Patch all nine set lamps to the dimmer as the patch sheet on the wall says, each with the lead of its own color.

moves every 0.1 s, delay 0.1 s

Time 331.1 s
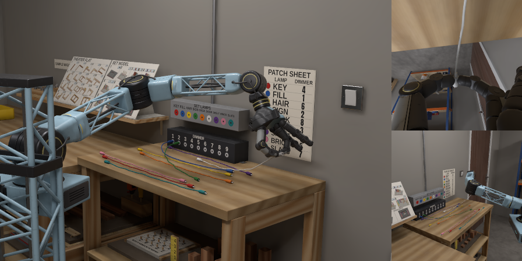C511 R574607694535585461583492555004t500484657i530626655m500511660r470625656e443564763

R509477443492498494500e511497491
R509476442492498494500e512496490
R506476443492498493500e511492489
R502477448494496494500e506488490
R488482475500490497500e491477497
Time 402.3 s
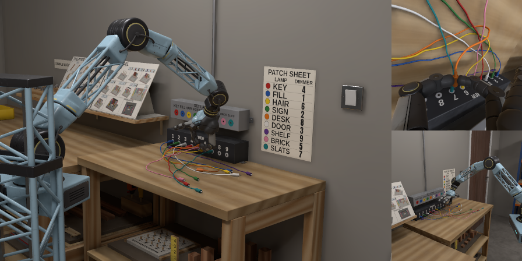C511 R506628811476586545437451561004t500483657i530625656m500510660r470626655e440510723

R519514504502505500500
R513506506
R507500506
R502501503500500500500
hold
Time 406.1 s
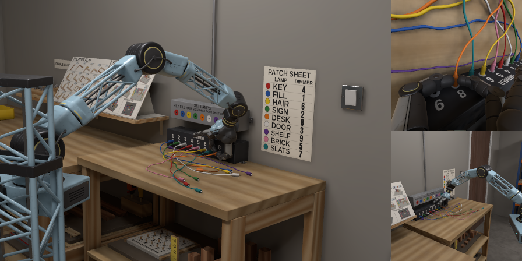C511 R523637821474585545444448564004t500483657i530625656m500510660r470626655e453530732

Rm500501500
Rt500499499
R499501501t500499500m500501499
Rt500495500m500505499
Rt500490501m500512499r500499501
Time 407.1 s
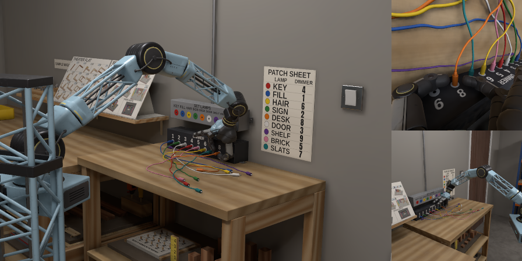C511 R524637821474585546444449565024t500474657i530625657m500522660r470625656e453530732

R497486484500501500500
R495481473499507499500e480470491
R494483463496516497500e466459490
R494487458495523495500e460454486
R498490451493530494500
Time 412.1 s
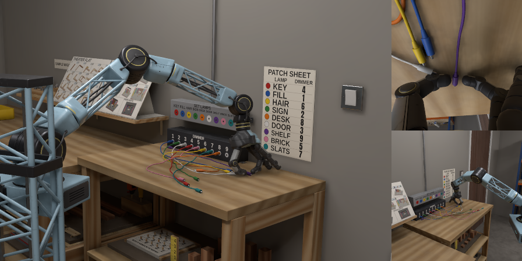C511 R554644763513597481587498549019t500477657i530625656m500520660r470624657e439537752

Rm500495500
Rt500503500m500495500
Rt500503500m500495500
Rm500495500
Rt500501499m500496498
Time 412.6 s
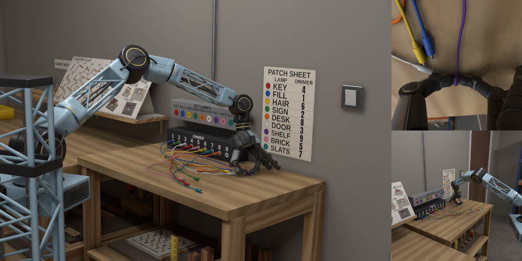C511 R554644763513597481587498549008t500482657i530625656m500514660r470624657e439537752

Rt500510494i500494505m500482489r500496503
Rt500518488i500493506m500471478r500493506
Rt500521486i500493506m500468474r500493506
Ri500493506r500492506
Rt500523485i500493506m500466473r500492506
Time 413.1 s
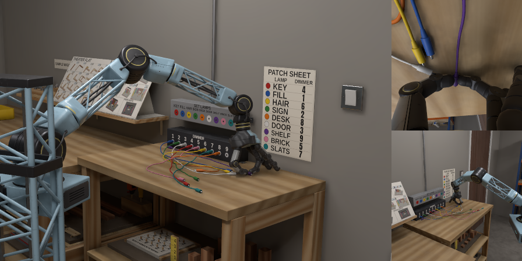C511 R554644763514597481587497549005t500483657i530624658m500512659r470618663e439537752

Ri500493506r500492506
Ri500492506r500492505
Rr500492505
hold
Ri500505496m500465472r500507495
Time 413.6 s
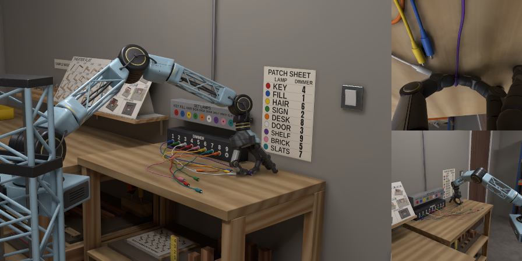C511 R554644763514597481587496548004t500484657i530622659m500512660r470605672e438536752

Ri500509492r500520485
Ri500511489r500519485
Ri500504496r500513489
Ri500498502
Ri500496504
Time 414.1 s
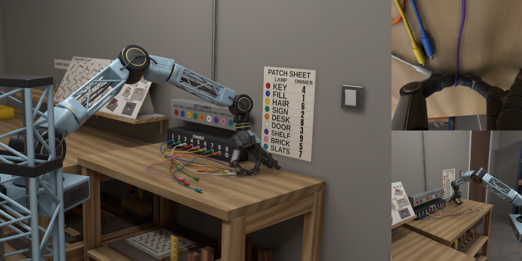C511 R554644763513597481587498549004t500484657i530629653m500512660r470625656e439537752

hold
hold
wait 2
R500490499
R501478498
R503464492
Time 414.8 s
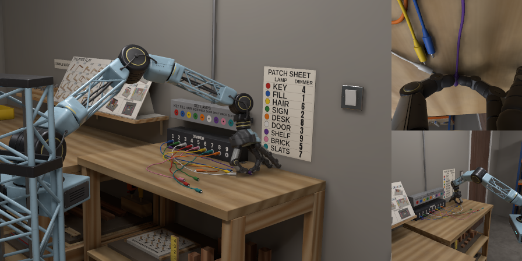C511 R554641763513597480587498549004t500484657i530627655m500512660r470626655e439537752

R507458483500499499500e496482490
R514462468499498498500e499481486
R519470455498498498500e505482482
R522476446498498498500e508484480
R523477444498497497500
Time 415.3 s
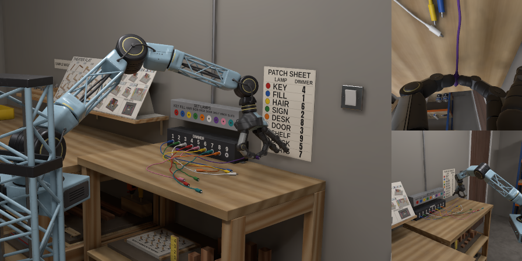C511 R560623746516596479586496551004t500484657i530627655m500512660r470626655e438527745

R522479445497497497500
R523478447498497497500
R523479445498497497500
R522477444498497496500
R521476445498496496500
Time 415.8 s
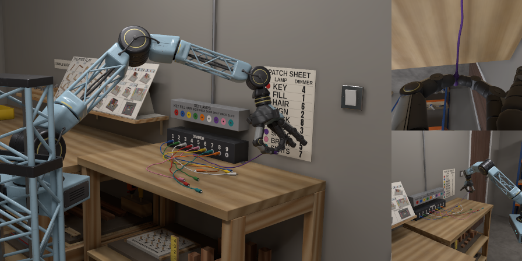C511 R573610713524594477582493557004t500484657i530627655m500512660r470626655e444518730

R519472447497495496500e505488478
R515467449497493496500e501485477
R512463452497490496500e496479473
R508457453497488495500e490475473
R504453457497486494500e484475477
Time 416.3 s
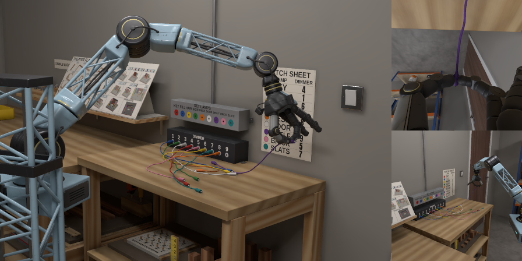C511 R581591685534591477571491569004t500484657i530627655m500512660r470626655e444508715

R498450462497484494500e479475479
R496447465497482494500e477475479
R495446465498481494500e478477481
R494446468499481494500e479479481
R490444475499481493500e476478478
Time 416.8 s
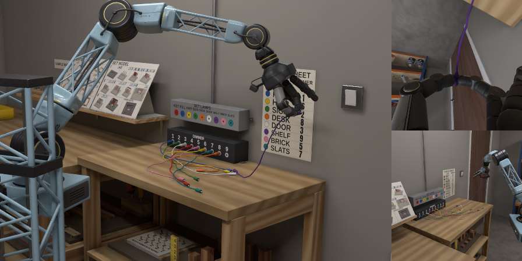C511 R579563666551585488543487589004t500484657i530627655m500512660r470626655e432495704

R486441484500481493500e473478476
R481442500501481494500e469477475
R477446514501483495500e465478474
R474451526502485496500e464480476
R473455535503487497500e465483480
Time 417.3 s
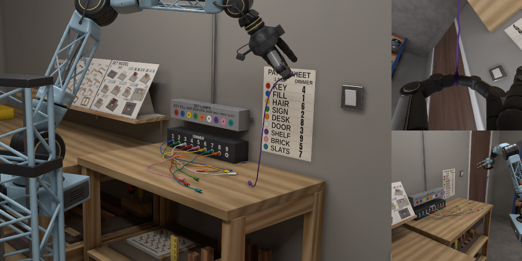C511 R568533669561579507510483598004t500484657i530627655m500512660r470626655e414483691

R473458539503488497500e468486482
R473460540503488497500
R472460539504488498500
R473460540504488498500
R472463542504488499500
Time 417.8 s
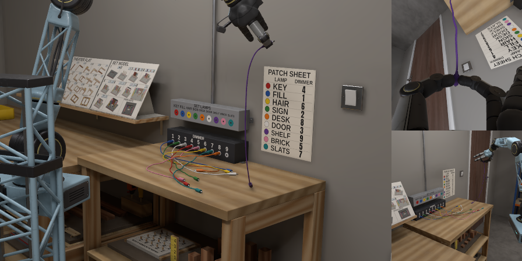C511 R554511691562574526486478597004t500484657i530627655m500512660r470626655e397477681

R472470544504488500500
R475494546503489502500
R479520546503490505500
R485539543502492507500
R488549538501494507500
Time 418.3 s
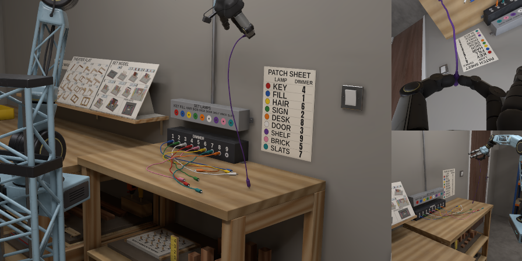C511 R542512715552575540470472591004t500484657i530627655m500512660r470626655e392475678

R490553536501495507500
R489552534501495507500
R489551533500494508500e510504520
R489552534500494508500e512505524
R490552536500495507500e513506523
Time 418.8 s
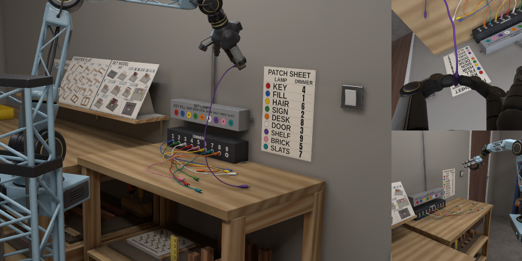C511 R536540734537581545465467588004t500484657i530627655m500512660r470626655e396477687

R490551535500495507500e514508523
R489551534500494507500e515509524
R489552534500494507500e517510525
R489551534500495507500e518512526
R490551534500495507500e519514527
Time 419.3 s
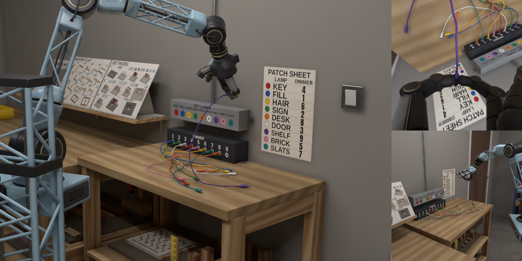C511 R530568754522585548461462584004t500484657i530627655m500512660r470626655e405482700

R490552535500494506500e520516527
R489552535500494506500e521517527
R489551534500494507500e522519528
R489551534500494507500e523521529
R490551535500494507500e523523529
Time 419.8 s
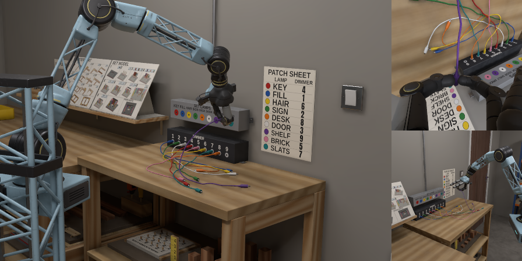C511 R525594771507587549458458580004t500484657i530627655m500512660r470626655e414490712

R489551535500494506500e523525528
R490550533500494506500e523526526
R492547532500493505500e523528525
R494542531501492505500e524529523
R496537531502490504500e525530520
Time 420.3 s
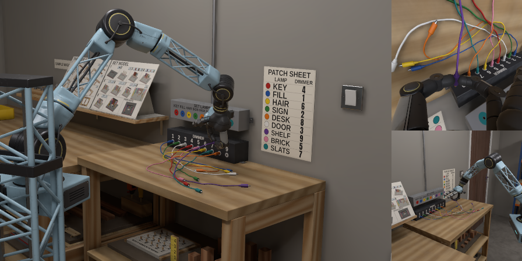C511 R520623791490587549452453574004t500484657i530627655m500512660r470626655e430507730

R501531529503489503500e525530517
R503526526503489502500
R506516520502493501500
R509506513
R506500507501499500500
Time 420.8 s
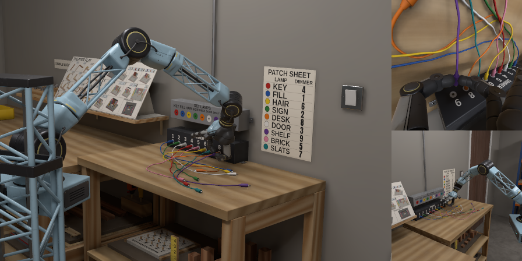C511 R522634804479585549443449565004t500484657i530627655m500512660r470626655e441521736

R503500503
hold
hold
hold
R505503504501501500500
R510506508501501499500
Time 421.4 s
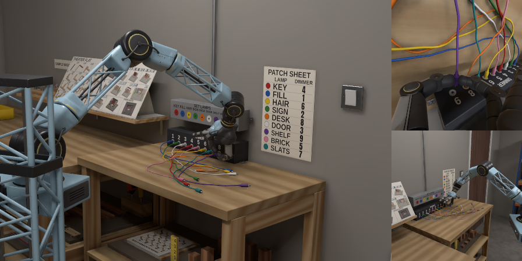C511 R523634805479584549443449564004t500484657i530627655m500512660r470626655e442522737

R512507509501501499500
R510505509
R508502507
R507501507
R506499506
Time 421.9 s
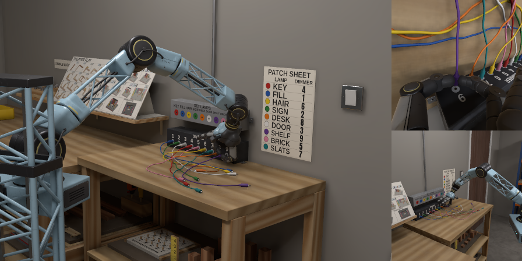C511 R529637809480584551443448564004t500484657i530627655m500512660r470626655e446528738

R505500505
R505501505
R507500505
R508499506
R508498506
